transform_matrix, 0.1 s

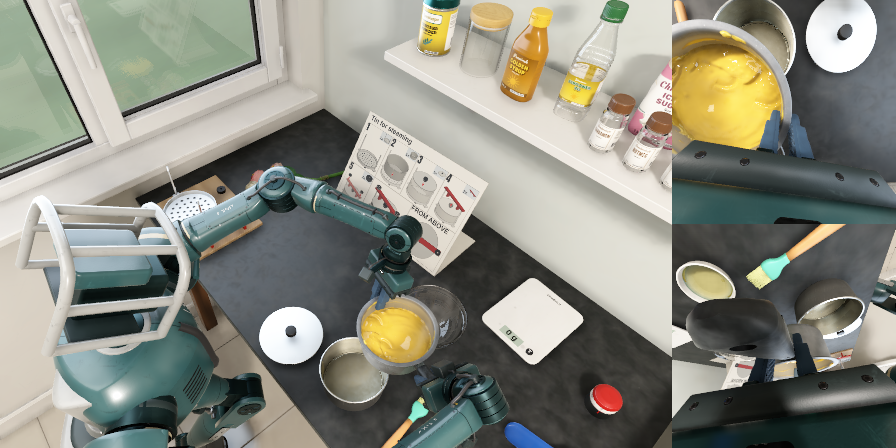R 586 -101 155, -17 57 -80, -96 -27 1, 25. L 528 94 158, -21 -11 -97, -31 95 -4, 13. Base. Camera 323 -476 1091, 12 66 -75, 98 -17 1
right matrix: 0.212 -0.963 -0.168 0.586 -0.774 -0.270 0.573 -0.101 -0.597 0.009 -0.802 0.155; gripper: 0.025
left matrix: -0.926 -0.310 -0.215 0.528 -0.292 0.950 -0.112 0.094 0.239 -0.041 -0.970 0.158; gripper: 0.013
base: 0.000 0.000 0.000

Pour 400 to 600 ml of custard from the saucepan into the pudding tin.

right matrix: 0.236 -0.962 -0.136 0.567 -0.768 -0.270 0.581 -0.107 -0.596 -0.033 -0.802 0.152; gripper: 0.000
left matrix: -0.938 -0.293 -0.183 0.509 -0.282 0.956 -0.085 0.086 0.200 -0.028 -0.979 0.154; gripper: 0.000
